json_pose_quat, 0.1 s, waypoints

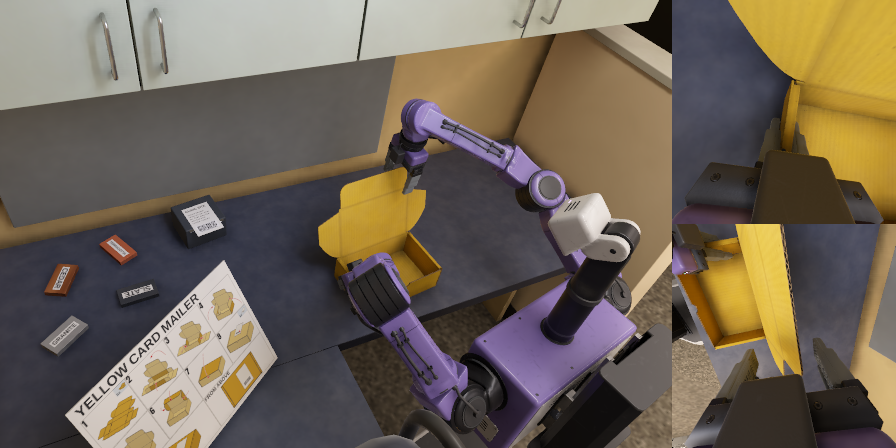R 599 -40 267, 12 -1 -99, 99 -7 12, 79. L 524 153 28, 56 -5 -83, -8 -100 0, 13. Base. Camera -154 815 1188, 53 -47 -71, -57 -81 11
{"right": {"position": [0.599, -0.040, 0.267], "rotation": [0.046, 0.731, 0.680, 0.041], "gripper": 0.079}, "left": {"position": [0.524, 0.153, 0.028], "rotation": [0.012, 0.956, -0.038, 0.291], "gripper": 0.013}, "base": [0.000, 0.000, 0.000]}

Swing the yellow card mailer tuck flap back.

{"right": {"position": [0.601, -0.039, 0.266], "rotation": [0.045, 0.731, 0.680, 0.040]}, "left": {"position": [0.526, 0.153, 0.021], "rotation": [0.010, 0.955, -0.038, 0.293], "gripper": 0.004}, "base": [0.000, 0.000, -0.001]}
